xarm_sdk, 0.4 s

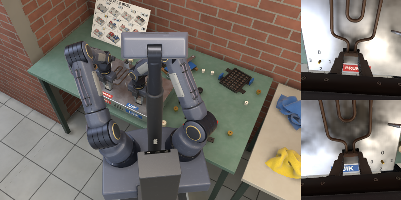R 392 41 913, -1 1 -100, -58 -82 0, 29. L 515 214 914, 0 1 -100, -58 -81 -1, 29. Base. Camera -532 51 2096, 61 -5 -79, -9 -100 -1
right.set_servo_cartesian([392.0, 41.4, 912.7, -179.9, 1.0, -35.3])
right.set_gripper_position(224)
left.set_servo_cartesian([514.8, 214.2, 913.9, -179.7, 0.3, -35.7])
left.set_gripper_position(224)
base.move(0.0, 0.0, 0.0)

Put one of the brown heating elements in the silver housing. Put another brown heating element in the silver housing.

right.set_servo_cartesian([391.7, 41.1, 914.8, -180.1, 1.6, -35.2])
right.set_gripper_position(0)
left.set_servo_cartesian([514.3, 214.8, 916.7, -179.7, 0.8, -35.8])
left.set_gripper_position(0)
base.move(0.1, 0.0, 0.0)
